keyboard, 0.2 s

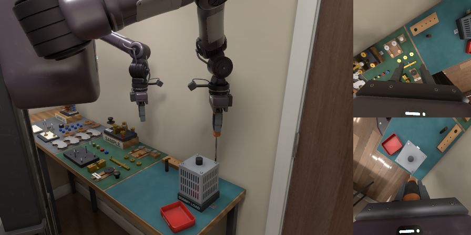R 134 347 818, 0 100 0, 0 0 100, 29. L -159 401 1070, 0 100 0, 24 0 -97, 44. Base. Camera 647, 0 36 93, 100 1 0

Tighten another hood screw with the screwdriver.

R> d1 s1 q24 x29
